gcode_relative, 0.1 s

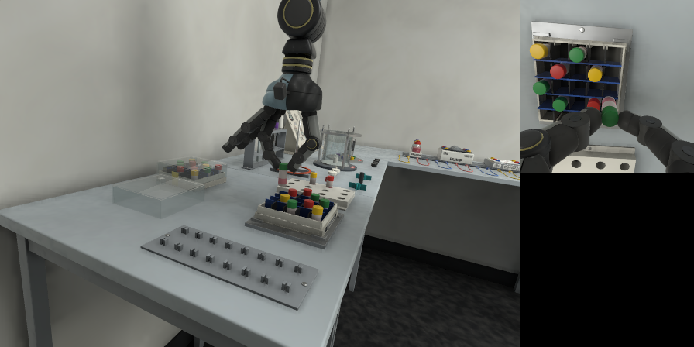R 561 41 123, 0 1 -100, 100 3 0, 15, tips 0 -17 176, 30 127 155, 0 20 177, -30 127 155. Camera 352 608 235, 41 -88 -23, -89 -44 9

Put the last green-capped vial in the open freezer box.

G91 G1 X0.7 Y1.5 Z-5.2 A0.1 B-0.1 C-0.1 S0.5
